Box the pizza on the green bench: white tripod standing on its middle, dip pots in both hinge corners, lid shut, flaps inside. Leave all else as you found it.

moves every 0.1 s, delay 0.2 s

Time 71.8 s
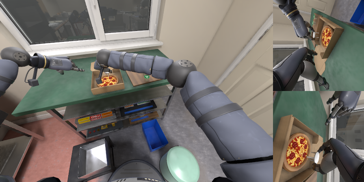C546 R448584381520577561405500532024t515519624i515571625m506544567r490541559l478541554e536543318 L401576372481577561404500471071t515512623i516394624m506457575r490460566l479461560e369564266 E500546

R501522500500499500500
R501516500e501513501
R500512500e500514500 Le501502501
R500509500t500504500i501496500m500500499l500500499e500512500 Le499497498
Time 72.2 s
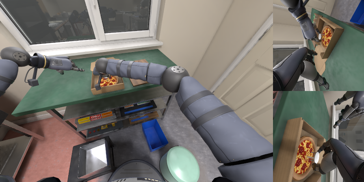C546 R447593381520577561405500531024t515519624i515571625m506544567r490541559l478541554e535549317 L401576372481577561404500471071t515512623i516394624m506457575r490460566l479461560e368564266 E500546

R500505500t500501500i500499500m500500499l500500499
Rt500499500i500501500m500500501l500500501
Rt500498500i500502500m500500501l500500501
Rt500497500i500503500
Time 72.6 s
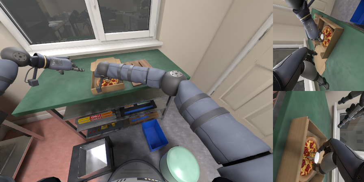C546 R446595381520577561405500531025t515518624i515573626m506544567r490541559l478540554e535553317 L401576372481577561404500471071t515512623i516394624m506457575r490460566l479461560e368564266 E500546

Rt500496500i500504500
Rt500495500i500508500m500500503r500500502l500500502
Rt500497500i500506500m500500505r500499505
Rm500500505
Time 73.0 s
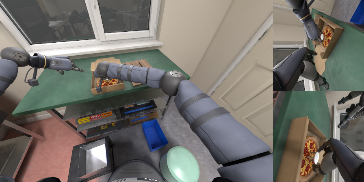C546 R446595381520577561405500531031t515514624i515577626m506544568r490541560l478540555e535552317 L401576372481577561404500471071t515512623i516394624m506457575r490460566l479461560e368564266 E500546

Rm500500504r500499504l500500502
Rl501499503
Rr500500502
hold
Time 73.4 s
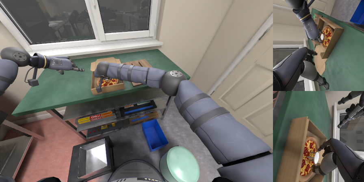C546 R446595381520577561405500531035t514512624i515581626m506543574r490540565l478540559e535552317 L401576372481577561404500471071t515512623i516394624m506457575r490460566l479461560e368564266 E500546

hold
R501490500 Lt500488502i500508502
R503480501t500498500i500502500 Lt500485502i500511502
R514475505500501500500 Li500512501
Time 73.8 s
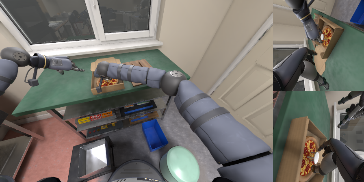C546 R447594381520577561405500531035t514512624i515581626m506543574r490540566l479539559e535552317 L401576372481577561404500471069t515510623i516396624m506457575r490460566l479461560e368564266 E500546

R528476510 L502500500t500493500i500511500
R541483514500501500500 L510500501i500510499
R548492517 L521500502t500498498i500504500
R551497519500501500500e543499503 L534500503i500504500
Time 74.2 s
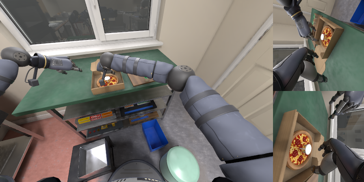C546 R460584386521577561405500533037t514511624i515583626m506543574r490540566l479539559e545547320 L404576372481577561404500471046t515496625i516414625m506457575r490460566l479461560e369564267 E500546

R551498518e541498501 L543501504t500493500i500509500m500500499r500500499l500500499
R551498517500501500500e539498499 L550501505t500498500i500503500r500499500
R551497518500502500500 L552501505t500496500i500504500r500499500
R551496519 L553499505i500497500r500500501
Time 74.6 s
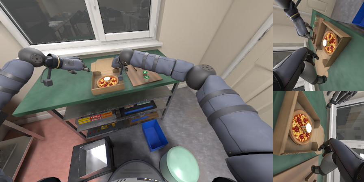C546 R480583393521576561406500534037t514511624i515583626m506543574r490540566l479539559e563547320 L421577374481577561404500471038t515491625i516420625m506457574r490460566l479461559e373567275 E500546

R550497518499501500500 L553500505
R550498517500501500500 L553501505
R551497518500502500500e528499492 L552501505e514504518
R551497518e525498492 L552501505e528504529
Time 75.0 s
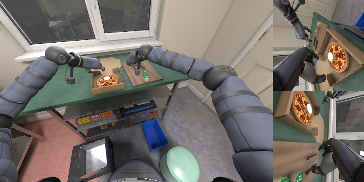C546 R505582402523577560407500536037t514511624i515583626m506543574r490540566l479539559e578548318 L447577376481577561404500471037t515489624i516417625m506457574r490460567l479461559e382570288 E500546

R550497518e523499492 L553501505
R550497518500501500500 L553503505
R551496518500502500500 L552503505
R550497518 L552505504
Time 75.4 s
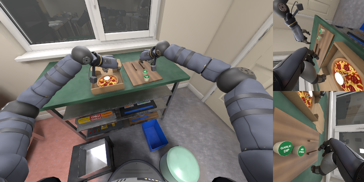C546 R527580410524577559407500538037t514511624i515583626m506543574r490540566l479539559e588548314 L470578379481577561404499471038t515489624i516417625m506457574r490460567l479461559e395572300 E500546

R548497518500501500500 L552507503
R543498515 L551509503
R536498512500501499500 L551510504
R526498509 L551510503
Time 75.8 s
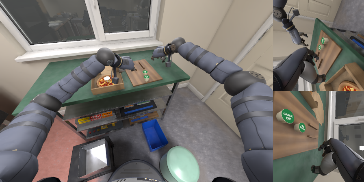C546 R545579417524577559408499539037t514511624i515583626m506543574r490540566l479539559e593550312 L490581380481577561404499471038t515489624i516417625m506457574r490460567l479461559e412573310 E500546

R517499506t501500500 L549510503
R508500503 L543509503
L536507502
L526505501
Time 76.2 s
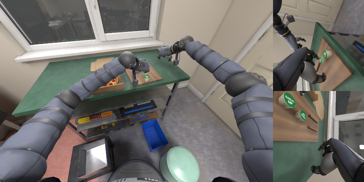C546 R554579420525577559408500539037t515511624i515583626m506543574r490540566l479539559e594550312 L513586382481577561404499471038t515489624i516417625m506457574r490460567l479461559e430574315 E500546

L517503500
L508501500
hold
hold
